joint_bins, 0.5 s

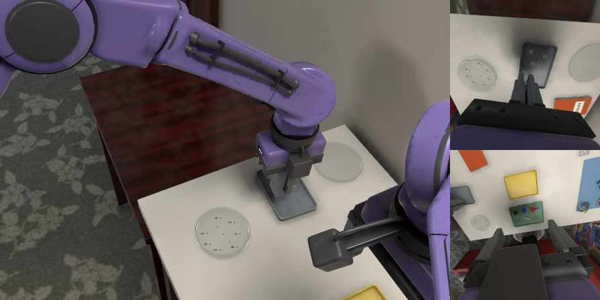R joints 125 14 63 73 95 103 -162, 549 -48 232, 0 0 -100, 0 -100 0, 94. L joints 124 2 8 71 8 -64 -71, 610 211 51, -1 0 -100, 99 -13 -1, 7. Torso joints 661. Camera 317 -136 664, 30 57 -76, 90 -44 3

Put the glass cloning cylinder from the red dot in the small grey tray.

128 128 128 127 128 128 128 255 121 128 128 121 128 127 127 15 128
